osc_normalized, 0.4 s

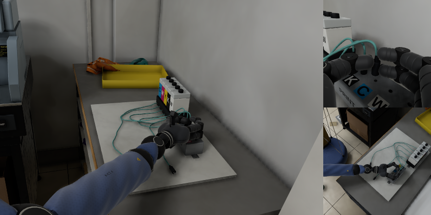R 1037 161 103, 76 64 -7, 64 -76 2, 5, tips 0 -16 159, 15 9 161, -15 13 160. Base. Camera 599 -710 620, 31 85 -44, 95 -31 7

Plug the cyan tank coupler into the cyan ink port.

[-0.003, -0.019, -0.012, 0.014, -0.013, 0.000, 1.00, 0.000, 0.000, 0.000, 0.000, 0.000, 0.000, 0.000, 0.000, 0.000, 0.000, 0.000, 0.000]
